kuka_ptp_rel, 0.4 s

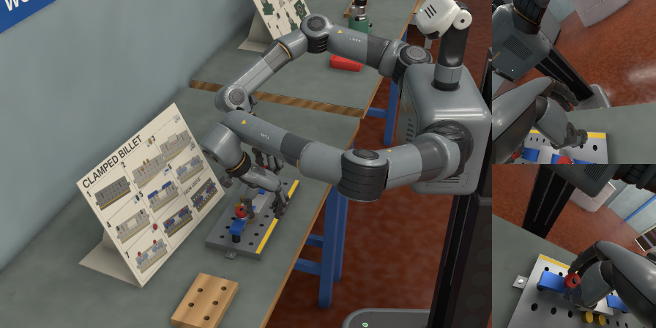R joints 94 48 -103 78 -35 80 66, 487 -44 952, -1 1 -100, -83 56 1, 24, tips 17 26 123, 25 67 125, 6 68 125, -14 60 121. L joints 91 67 -83 94 134 -106 -121, 493 224 1005, 1 0 -100, 98 19 1, 46, tips 17 -15 123, 26 -78 124, 6 -78 125, -15 -78 121. Torso joints 618. Camera 483 1518 2025, 3 -83 -56, -100 -4 -1

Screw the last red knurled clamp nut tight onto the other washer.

R: PTP_REL {A1 0.21, A2 -0.15, A3 0.11, A4 -0.12, A5 0.09, A6 0.16, A7 0.23}
R: GRIP(28.2)
R: SET_thumb({thumb_x -8.6, thumb_y -26.8, thumb_z 8.9})
R: SET_index({index_x 1.5, index_y 18.7, index_z 6.0})
R: SET_middle({middle_x 0.0, middle_y 12.3, middle_z 4.0})
R: SET_ring({ring_x 0.4, ring_y 2.6, ring_z 0.0})
L: PTP_REL {A1 -0.06, A2 0.19, A3 0.00, A4 0.08, A5 -0.03, A6 -0.02, A7 -0.14}
L: GRIP(46.3)
